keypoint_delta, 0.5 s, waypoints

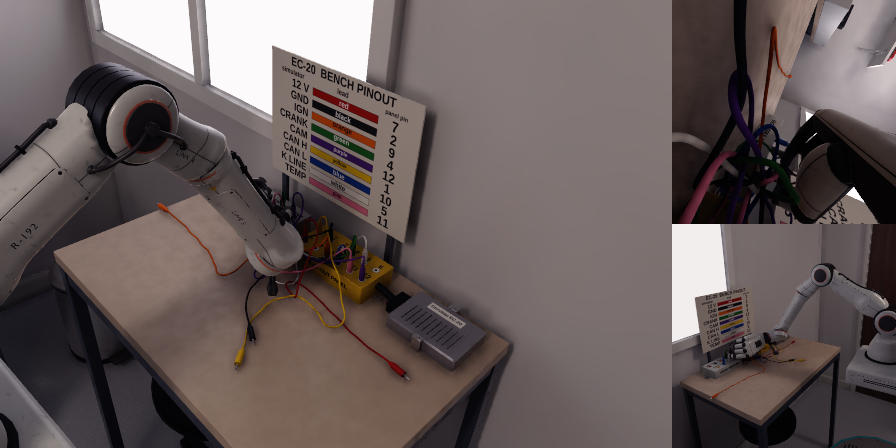R -97 699 1074, 39 28 88, -91 -2 41, 0, tips 24 54 154, 26 78 157, 10 64 89, -15 62 79, -31 60 72. Base. Camera 778, 4 57 82, 100 -6 0

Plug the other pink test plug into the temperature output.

R500509497499502500499502500t505526485i506474483m500501499r500500500l501499501 B500500500
